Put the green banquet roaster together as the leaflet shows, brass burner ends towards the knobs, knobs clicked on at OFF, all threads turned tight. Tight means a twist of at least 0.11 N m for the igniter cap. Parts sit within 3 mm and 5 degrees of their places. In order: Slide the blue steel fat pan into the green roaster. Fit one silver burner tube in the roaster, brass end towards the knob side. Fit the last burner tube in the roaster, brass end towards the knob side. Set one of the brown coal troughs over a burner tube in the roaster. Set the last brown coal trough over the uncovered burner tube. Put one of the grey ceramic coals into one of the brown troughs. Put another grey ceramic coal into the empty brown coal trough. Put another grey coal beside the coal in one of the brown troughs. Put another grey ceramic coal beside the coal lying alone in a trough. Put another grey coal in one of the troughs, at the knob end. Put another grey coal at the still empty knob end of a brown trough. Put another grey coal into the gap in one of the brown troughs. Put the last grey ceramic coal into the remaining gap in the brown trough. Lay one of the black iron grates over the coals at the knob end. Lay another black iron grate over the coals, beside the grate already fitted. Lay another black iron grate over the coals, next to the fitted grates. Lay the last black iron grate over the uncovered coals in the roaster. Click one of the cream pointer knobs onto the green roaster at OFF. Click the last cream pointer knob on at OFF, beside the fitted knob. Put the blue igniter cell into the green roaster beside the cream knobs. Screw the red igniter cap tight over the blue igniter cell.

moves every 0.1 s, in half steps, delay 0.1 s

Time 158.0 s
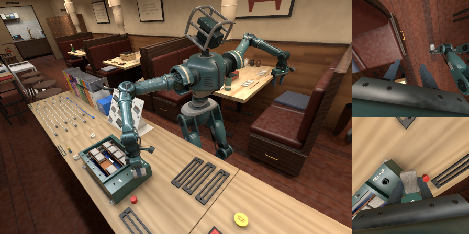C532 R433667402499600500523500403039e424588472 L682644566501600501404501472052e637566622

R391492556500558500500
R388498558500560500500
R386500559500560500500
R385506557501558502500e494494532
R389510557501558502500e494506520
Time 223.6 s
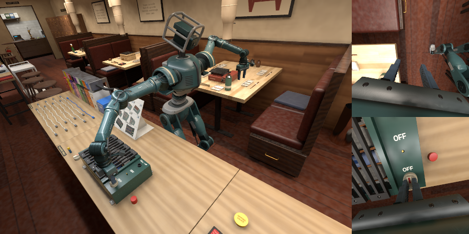C532 R403672393499600500571500430011e414596464 L634648626500600501414501448052e576571669

hold
R500506500
R500510500
R500512500
R500516500
R500520500
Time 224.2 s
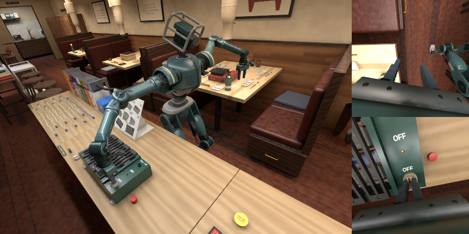C532 R403672393500600499571500429011e414596464 L634649627500600501414501448052e576571669

R500522500
R500524500
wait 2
R500526500
R500528500
R502530499
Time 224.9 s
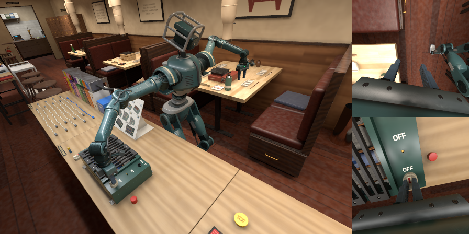C532 R403673393500600499571499429011e415596464 L634649627500600501414501448052e577571669

R502532499
R500534500
R500536500
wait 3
R500524500
R500510500
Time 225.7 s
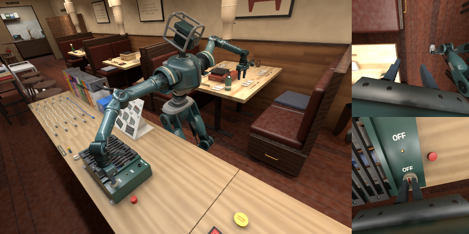C532 R403673393500600498570499429011e415597464 L635649627500600500414500448052e577571669

R500504500
R500498500
R500496500
hold
hold
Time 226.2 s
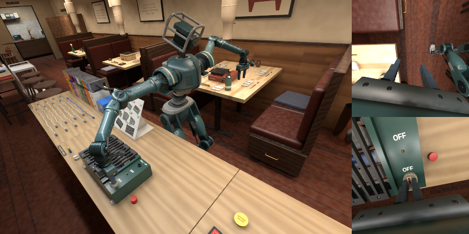C532 R403673393499600500571500430011e414596464 L634648626500600501414501448052e576571669

hold
R500498500500500500517
R500500500
hold
hold
hold
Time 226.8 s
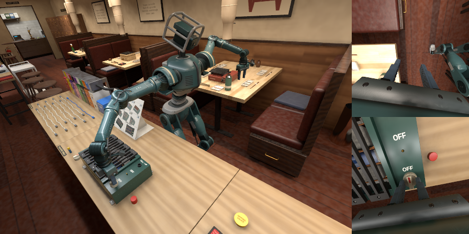C532 R403672393499600499571500429028e414596464 L634648626500600501414501448052e576571669

hold
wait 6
R498482501
R497462502500502500503
R491454508500516500500
R482460513502534499500
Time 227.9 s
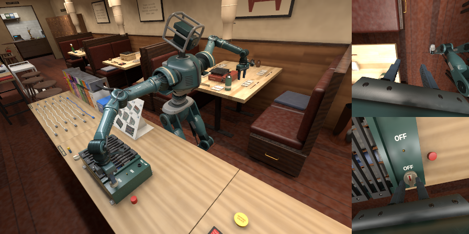C532 R402669393499600500571500429029e413595465 L634648626500600501414501448052e576571669

R467478523502560499500
R454496531502582496500
R446506538502596496500e481490526
R444506539501600497500
R446504538500602496500
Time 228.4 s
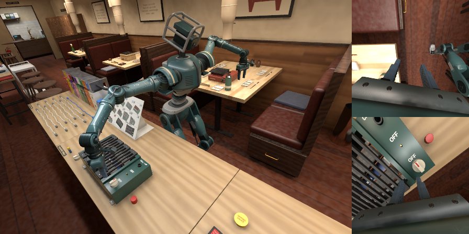C532 R393664400501600501518500402031e409591471 L634648626500600501414501448052e576571669

R444502539500600496500
R443502538499600498500
R443502538499600498500
R447502536499598498500e485492528
R450502533497590499500e486490523
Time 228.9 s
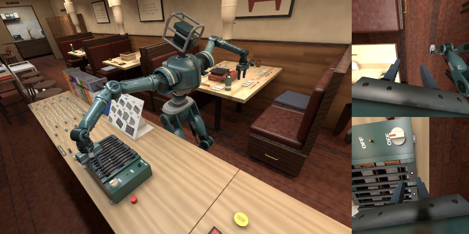C532 R378665411503600497431500427031e404586478 L634648626500600501414501448052e576571669

R464504525497568499500e490492518
R475502516499544498500e496496509
R486502508499524498500
R493502504500512500500
hold
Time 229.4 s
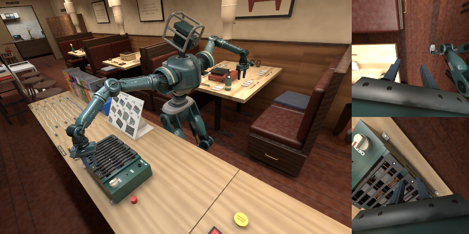C532 R369665417502600493403500475031e402585482 L634648626500600501414501448052e576571669

R500500500
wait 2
B496500500
B487500500
B473500499
B460500499
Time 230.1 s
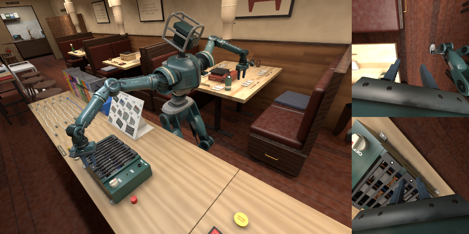C532 R368665418501600494403500476031e401585484 L633649628500600501414501448052e575571670

B449500499
B442500500
R498500501 B439500500
B439500499
B443500499
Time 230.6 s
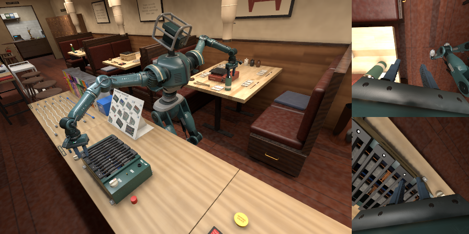C532 R347665438501600493403500477031e381585503 L613648647500600501414501449052e556571689

B450500499
B459500500
B472500500
B486500500
hold
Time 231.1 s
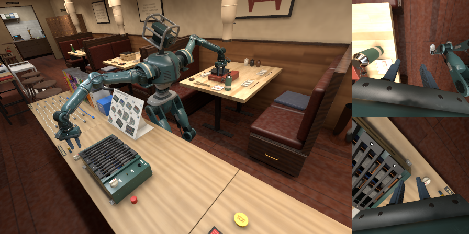C532 R329665456502600493403500477031e363585521 L595648664501600501414501449052e538571706

hold
hold
hold
hold
hold
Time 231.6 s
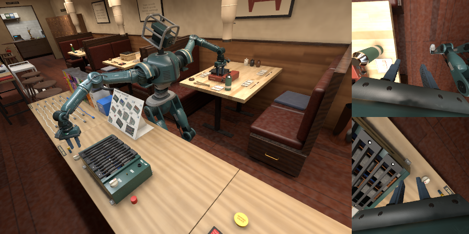C532 R329665456501600493403500477031e362585521 L595648664500600501414501449052e538571707

R498500501500502500500
R492502505500514500500
R483504511500530500500
R469512522498554501500
R457524529497576502500
R449544536497588499500
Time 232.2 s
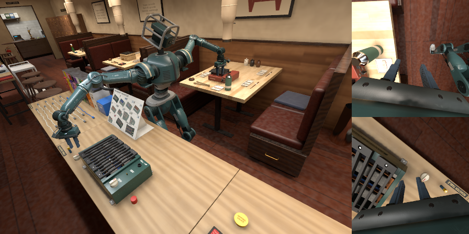C532 R325667458500600493400499500031e362585522 L595648664500600501414501449052e538571707

R448558534497590499500
R454560529498580501500
R464552525499564503500
R476536518499542503500
R487520510499522503500
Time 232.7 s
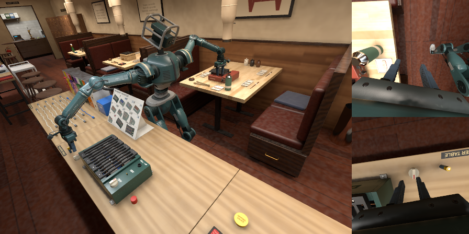C532 R313680467493600493426500568031e363591519 L595648664500600501414501449052e538571707

R493510504501510502500
R497504502500504500500
R500502500500502500500
hold
R500500500
